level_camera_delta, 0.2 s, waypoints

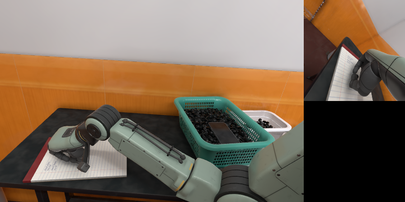R -245 458 484, -7 94 34, -97 -14 19, 0, tips 22 44 129, 25 64 131, 8 53 78, -13 51 70. Camera 470, 2 43 90, 100 -5 0

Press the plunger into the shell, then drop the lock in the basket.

R500502500494495491501t501505498i501496498m500500500r500500500
